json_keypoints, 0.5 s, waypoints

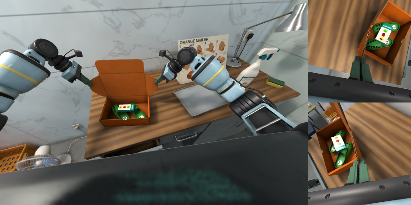R 562 -88 203, 20 60 -77, 93 -36 -4, 2. L 593 278 205, 6 -42 -91, -98 -21 3, 2. Base. Head -8 50. Camera 105 -10 574, 64 -9 -77, -14 -99 0
{"right": {"points": [537.9, -159.7, 296.5, 551.5, -83.7, 203.9, 572.5, -91.8, 203.0]}, "left": {"points": [585.7, 327.9, 314.3, 581.5, 275.3, 205.9, 603.5, 280.0, 205.1]}, "base": [0.0, 0.0, 0.000], "head": [-0.139, 0.872]}

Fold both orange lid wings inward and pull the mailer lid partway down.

{"right": {"points": [493.6, -132.7, 297.7, 534.1, -68.7, 204.1, 549.0, -82.0, 203.5]}, "left": {"points": [546.1, 312.7, 316.0, 562.0, 263.6, 207.1, 579.0, 274.8, 206.5]}, "base": [0.1, 0.0, 0.000]}
